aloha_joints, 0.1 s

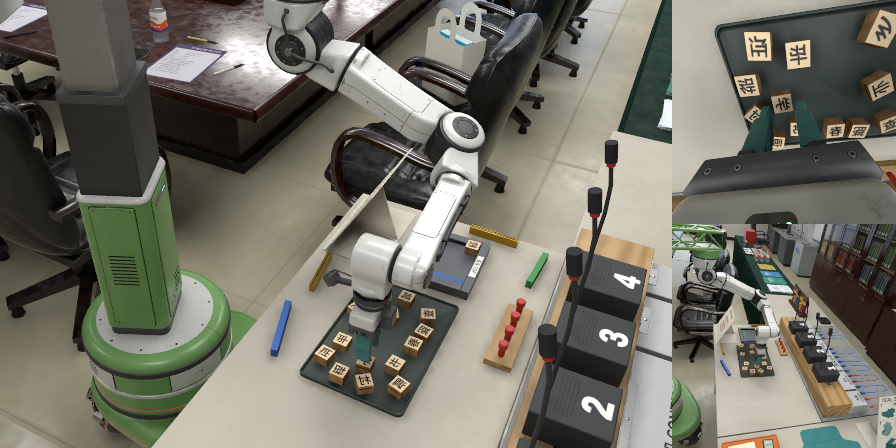R joints 17 68 102 93 -67 -80 -92, 487 -415 64, 0 0 -100, 37 93 0, 33. Torso joints 485. Base. Camera 429 -1313 1042, -1 80 -61, 100 3 3
[0.295, 1.187, 1.780, 1.619, -1.174, -1.396, -1.610, 0.35, 0.485, 0.000, 0.000, 0.000]

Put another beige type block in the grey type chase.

[0.303, 1.170, 1.787, 1.600, -1.160, -1.385, -1.606, 0.35, 0.485, 0.000, 0.000, 0.000]
